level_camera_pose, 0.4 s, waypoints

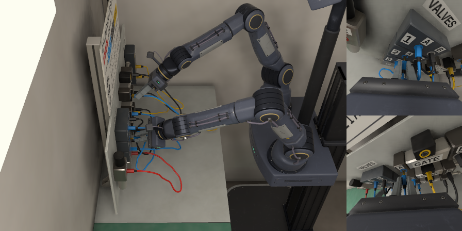R -130 1130 1246, -73 63 -25, 0 36 93, 13. L -128 1210 1093, -74 60 29, -2 -46 89, 12. Base. Camera 1466, 0 71 71, 100 0 0
R467783562427563475500536593013 L468803523426560529498454589012 B500500500

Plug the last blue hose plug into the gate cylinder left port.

R465782562427563475500536593000 L466803523426560529498454589000
